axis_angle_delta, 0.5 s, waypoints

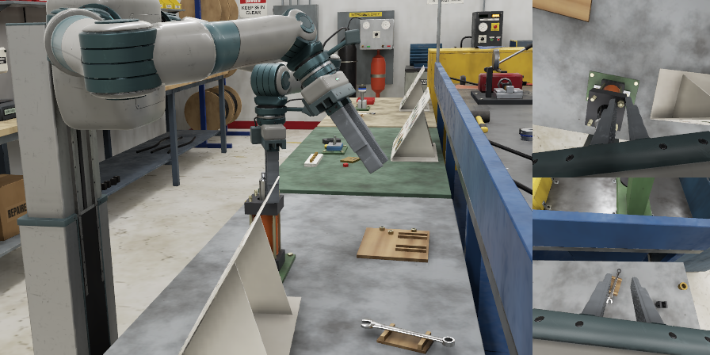R 654 -342 332, 57 -10 -82, -18 -98 0, 38. L 421 -56 188, 0 0 -100, 30 -95 0, 18. Base. Camera 676 -1420 561, -19 95 -23, 98 19 -3

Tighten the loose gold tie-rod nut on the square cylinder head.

right position: 0.0 0.0 0.0
left position: 0.1 0.0 0.0; rotation: -0.01 0.02 1.00 3.1; gripper: 0.0
base: 0.0 0.0 0.0
